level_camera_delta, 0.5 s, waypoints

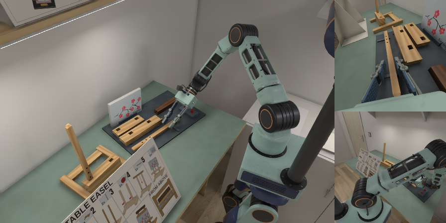R 42 954 1011, -57 59 -57, -71 -1 70, 32. Base. Camera 1003, 2 66 75, 100 -4 0

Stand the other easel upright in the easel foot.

R500512500500500500500
